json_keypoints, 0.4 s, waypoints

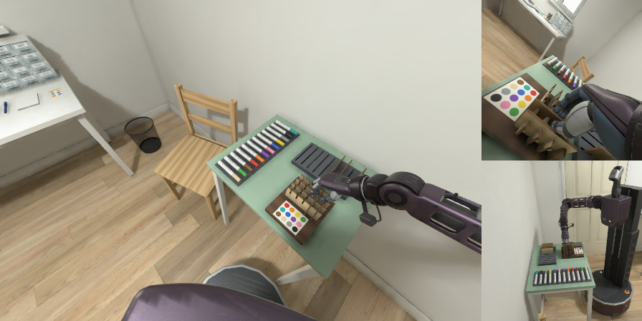R 420 -145 82, 2 9 -100, 50 86 9, 11, tips 12 27 104, 20 51 105, 5 51 105, -9 34 52, -18 33 46. Base. Camera 123 19 568, 59 18 -79, 28 -96 0
{"arm": {"points": [417.6, -155.5, 201.9, 411.8, -158.0, 81.1, 427.5, -131.1, 83.8], "thumb": [12.3, 27.5, 104.3], "index": [20.0, 51.1, 105.1], "middle": [5.1, 51.5, 105.4], "ring": [-8.8, 34.5, 51.5], "little": [-18.5, 33.3, 45.9]}, "base": [0.0, 0.0, 0.000]}

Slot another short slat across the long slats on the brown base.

{"arm": {"points": [428.6, -157.5, 221.9, 422.9, -159.9, 101.1, 438.5, -133.1, 103.8], "thumb": [12.2, 27.2, 104.4], "index": [20.0, 51.2, 105.1], "middle": [5.1, 51.6, 105.4], "ring": [-8.7, 34.4, 53.8], "little": [-18.2, 33.4, 47.9]}, "base": [0.3, -0.4, 0.001]}
